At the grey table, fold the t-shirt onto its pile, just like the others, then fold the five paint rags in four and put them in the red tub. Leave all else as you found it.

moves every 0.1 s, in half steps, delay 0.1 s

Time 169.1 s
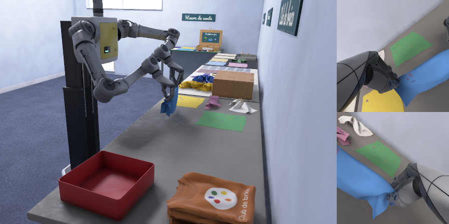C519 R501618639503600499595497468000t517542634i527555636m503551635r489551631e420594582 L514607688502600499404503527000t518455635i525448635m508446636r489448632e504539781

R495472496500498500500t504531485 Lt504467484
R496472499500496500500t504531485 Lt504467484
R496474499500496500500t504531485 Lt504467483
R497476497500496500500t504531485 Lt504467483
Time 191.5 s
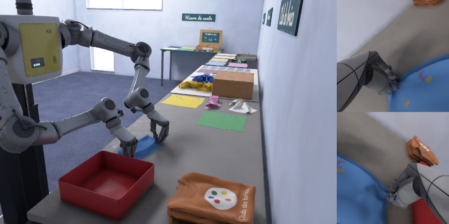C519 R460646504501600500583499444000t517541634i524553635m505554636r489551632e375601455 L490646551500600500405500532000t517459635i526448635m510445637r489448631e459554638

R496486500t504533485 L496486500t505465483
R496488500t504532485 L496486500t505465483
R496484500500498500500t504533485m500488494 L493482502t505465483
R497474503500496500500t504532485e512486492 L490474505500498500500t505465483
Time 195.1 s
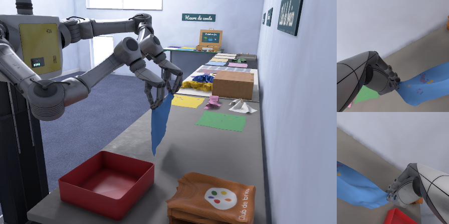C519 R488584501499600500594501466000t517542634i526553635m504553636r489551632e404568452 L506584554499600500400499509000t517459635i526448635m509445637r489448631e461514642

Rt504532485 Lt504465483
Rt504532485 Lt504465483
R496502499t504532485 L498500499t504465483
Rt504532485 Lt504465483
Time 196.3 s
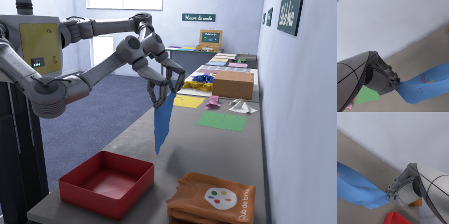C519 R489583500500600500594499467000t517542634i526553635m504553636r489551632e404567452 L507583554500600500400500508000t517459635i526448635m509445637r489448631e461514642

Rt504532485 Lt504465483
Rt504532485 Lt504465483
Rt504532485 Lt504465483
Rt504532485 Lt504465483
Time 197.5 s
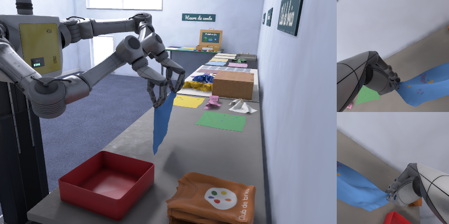C519 R489583500501600500594499467000t517542634i526553635m504553636r489551632e404567452 L507583554500600500400500508000t517459635i526448635m509445637r489448631e461514642

Rt504532485 Lt504465483
Rt504532485 Lt504465483
Rt504532485 Lt504465483
R505502498t504532485 L505502498t504465483
R521506495t504532485 L520506497t504465483
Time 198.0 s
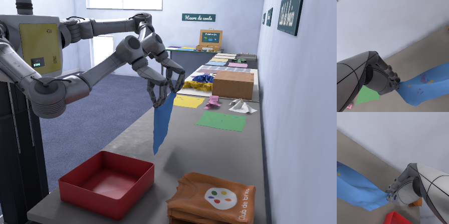C519 R489583500501600500594499467000t517542634i526553635m504553636r489551632e405567452 L507583554500600500400500508000t517459635i526448635m509445637r489448631e461514642

R534508494t504532485 L534508496t504465483
R538510495t504532485 L538510495t504465483
R536508495t504532485 L536508495t504465483
R534506494t504532485 L534506494t504465483
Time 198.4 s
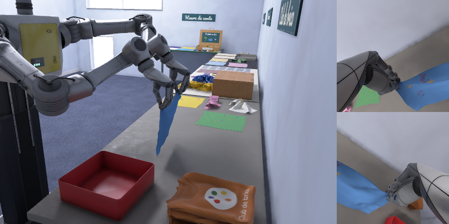C519 R497585499500600500594500467000t517542634i526553635m504553636r489551632e408565455 L515585553499600500400499508000t517459635i526448635m509445637r489448631e462516639

R523510496t504532485 L523510496t504465483
R504520500t504532485 L504520500t504465483
R490526503t504532485 L490526503t504465483e502508494
R484528503t504532485 L486528503t504465483
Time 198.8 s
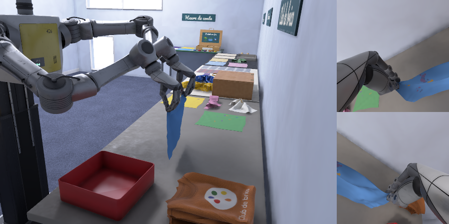C519 R501587499500600500594500467000t517542634i526553635m504553636r489551632e408565456 L519587552499600500400499509000t517459635i526448635m509445637r489448631e463518637

R484528503t504532485 L486526503t504465483
R486528503t504532485 L486528503t504465483
R483526506t504532485 L483526504t504465483
R476522508t504532485 L476522508499498497500t504465483
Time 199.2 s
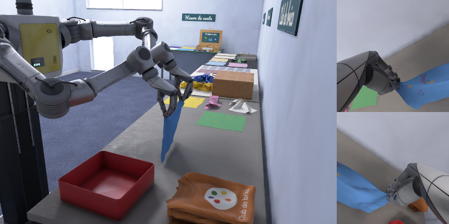C519 R498594500501600500594499466000t517542634i526553635m504553636r489551632e405570456 L516594553500600500400500509000t517459635i526448635m509445637r489448631e463521638

R469518508501500498500t504532485e488512491 L469518509t504465483
R467516509499500497500t504532485e486512491 L467516509499500497500t504465483
R469516509499500497500t504532485e487514495 L469516509499500497500t504465483
R469518509499500497500t504532485e486516497 L469518509499500497500t504465483
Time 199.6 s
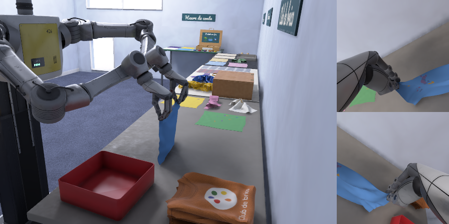C519 R492598502502600499594498467000t517542634i526553635m504553636r489551632e402574454 L511598555502600499400502508000t517459635i526448635m509445637r489448631e462524642

R469518508t504532485e487514495 L469518509499500497500t504465483
R469518509501500498500t504532485 L469518509t504465483
R469518509499500497500t504532485 L469516509501500498500t504465483
R469518509499500497500t504532485 L469516508499500497500t504465483
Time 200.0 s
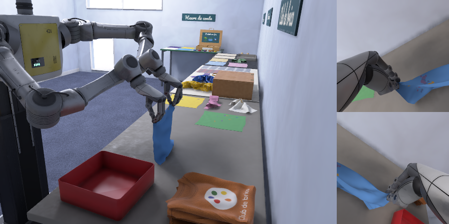C519 R487601504504600499594496466000t517542634i526553635m504553636r489551632e399577453 L505601557503600499400504508000t517459635i526448635m509445637r489448631e461526644

R469518509t504532485 L469520509499500497500t504465483
R469520509501500498500t504532485 L468522511t504465483
R467524509t504532485 L467524509501500498500t504465483e499510504
R466526511498500499500t504532485e484514496 L467524509t504465483
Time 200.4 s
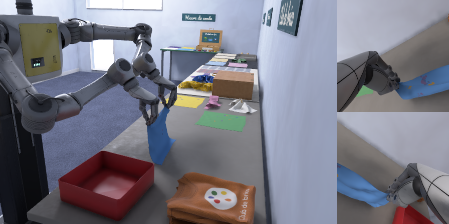C519 R481605506506600499594494466000t517542634i526553635m504553636r489551632e395581452 L499605559505600498400505508000t517459635i526448635m509445637r489448631e460529647

R467526509498500499500t504532485 L467524509499500497500t504465483
R467522509t504532485 L466524511t504465483
R466526511501500498500t504532485 L466526511t504465483
R468524511t504532485 L469522509t504465483
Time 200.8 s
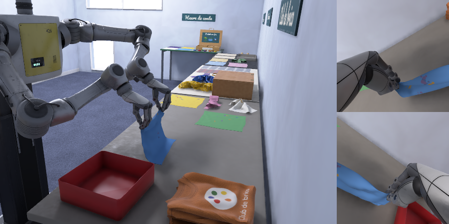C519 R474610508507600498594493466000t517542634i526553635m504553636r489551632e391585452 L492610561507600497401507508000t517459635i526448635m509445637r489448631e459532649

R469526509498500499500t504532485 L466524511501500498500t504465483
R467524509t504532485 L466524511t504465483
R469522509t504532485 L469524509t504465483
R471520508501500498500t504532485 L471522508t504465484
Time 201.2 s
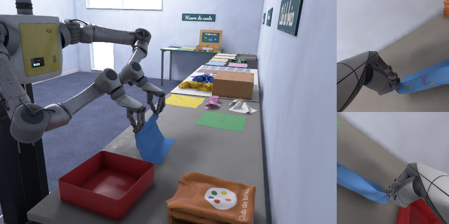C519 R468615510508600497594492466000t517542634i526553635m504553636r489551632e386590452 L485614564508600498401508508000t517459635i526448635m509445637r489448631e457537651

R474518507t504532485 L474520507500500500500t504465484
R474518507t504532485 L474516507t504465483
R474518507t504532485 L472516506t504465483e499504502
R473518509t504532485e493506497 L474518507t504465483m496514493
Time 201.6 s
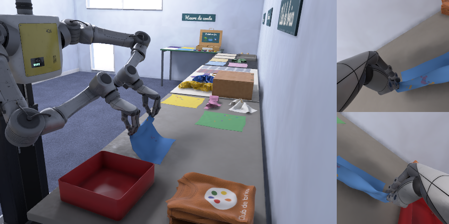C519 R461619512509600497594491466000t517542634i526553635m504553636r489551632e382594453 L479619566508600497401508508000t517459635i526447635m509445637r489448631e456541652

R474518507t504532485 L474518507t504465483
R474518507t504532485 L474516507t504465483
R474518507t504532485 L474516507t504465484
R473516509t504532485 L474518507t504465484
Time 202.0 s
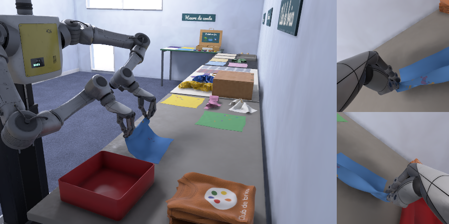C519 R456623514509600497594491466000t517542634i526553635m504553636r489551632e379597452 L474622567508600497401508508000t517459635i526447635m508446637r489448631e455544653

R478514507t504532485 L478514507t504465483
Rt504532485 Lt504465483i493519491
Rt504532485 L496504500t504465483
Rt504532485 Lt504465483
